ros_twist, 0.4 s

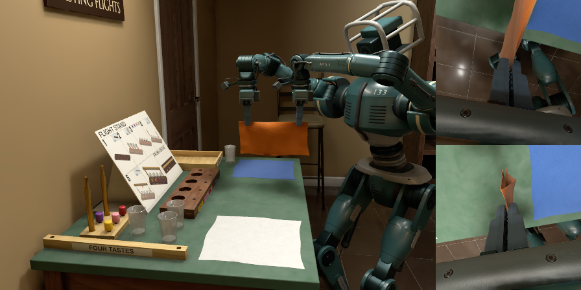R 528 -192 239, -1 0 -100, -65 -76 1, 2. L 389 -69 238, 0 -1 -100, -64 -77 1, 2. Base. Camera 1315 873 488, -51 -83 -25, -85 53 -3

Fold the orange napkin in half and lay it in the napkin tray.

right_twist: {linear: {x: 0.000, y: 0.000, z: 0.000}, angular: {x: 0.00, y: 0.00, z: 0.00}}
right_gripper: {position: 0.001}
left_twist: {linear: {x: 0.000, y: 0.000, z: 0.000}, angular: {x: 0.00, y: 0.00, z: 0.00}}
left_gripper: {position: 0.000}
cmd_vel: {linear: {x: -0.215, y: -0.162}, angular: {z: 0.070}}
